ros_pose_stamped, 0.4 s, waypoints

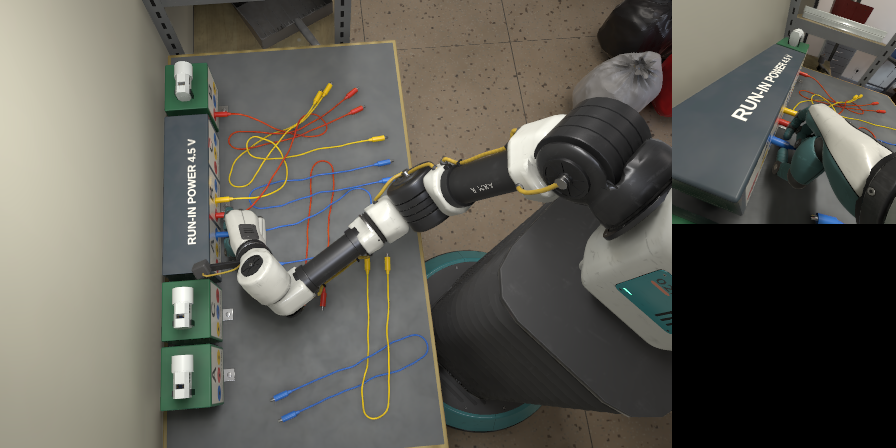R 361 -578 38, 24 -35 -91, -65 -75 12, 7, tips 18 32 105, 18 62 108, 7 45 64, -10 43 57, -22 42 51. Base. Camera 404 -213 1094, -20 -20 -96, -71 70 0
pose: {position: {x: 0.3614, y: -0.5781, z: 0.0381}, orientation: {x: 0.919, y: -0.329, z: 0.175, w: 0.129}}
gripper: {position: 0.0069}
thumb: {thumb_x: 0.0176, thumb_y: 0.0319, thumb_z: 0.1051}
index: {index_x: 0.0180, index_y: 0.0624, index_z: 0.1078}
middle: {middle_x: 0.0068, middle_y: 0.0452, middle_z: 0.0638}
ring: {ring_x: -0.0097, ring_y: 0.0426, ring_z: 0.0567}
little: {little_x: -0.0221, little_y: 0.0415, little_z: 0.0515}
base: {forward: 0.0000, left: 0.0000, turn_left: 0.000}

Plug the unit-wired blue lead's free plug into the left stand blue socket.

pose: {position: {x: 0.3385, y: -0.5523, z: 0.0717}, orientation: {x: 0.920, y: -0.326, z: 0.177, w: 0.124}}
gripper: {position: 0.0088}
thumb: {thumb_x: 0.0176, thumb_y: 0.0303, thumb_z: 0.1061}
index: {index_x: 0.0180, index_y: 0.0634, index_z: 0.1078}
middle: {middle_x: 0.0065, middle_y: 0.0437, middle_z: 0.0733}
ring: {ring_x: -0.0097, ring_y: 0.0415, ring_z: 0.0640}
little: {little_x: -0.0217, little_y: 0.0391, little_z: 0.0561}
